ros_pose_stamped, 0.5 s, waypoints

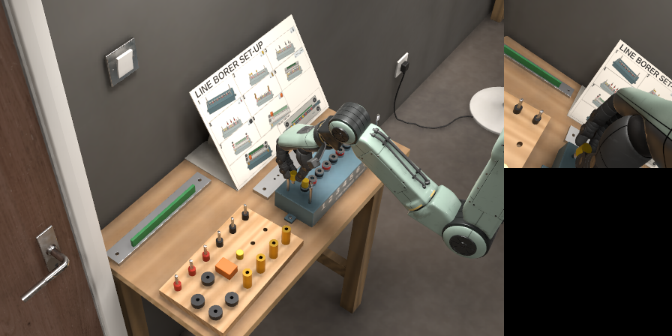R 549 -22 163, 0 1 -100, 97 -25 0, 7, tips 18 41 148, 31 67 151, 8 68 150, -14 52 68. Base. Camera 71 1035 1426, 33 -59 -73, -87 -49 0
pose: {position: {x: 0.5487, y: -0.0222, z: 0.1629}, orientation: {x: -0.791, y: -0.612, z: -0.005, w: 0.002}}
gripper: {position: 0.0072}
thumb: {thumb_x: 0.0183, thumb_y: 0.0411, thumb_z: 0.1483}
index: {index_x: 0.0314, index_y: 0.0671, index_z: 0.1506}
middle: {middle_x: 0.0082, middle_y: 0.0678, middle_z: 0.1498}
ring: {ring_x: -0.0141, ring_y: 0.0521, ring_z: 0.0676}
base: {forward: 0.0000, left: 0.0000, turn_left: 0.000}

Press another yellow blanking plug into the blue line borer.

pose: {position: {x: 0.5297, y: -0.0971, z: 0.1314}, orientation: {x: -0.792, y: -0.611, z: -0.002, w: 0.000}}
gripper: {position: 0.0000}
thumb: {thumb_x: 0.0205, thumb_y: 0.0557, thumb_z: 0.1435}
index: {index_x: 0.0291, index_y: 0.0575, index_z: 0.1472}
middle: {middle_x: 0.0078, middle_y: 0.0618, middle_z: 0.1473}
ring: {ring_x: -0.0141, ring_y: 0.0522, ring_z: 0.0677}
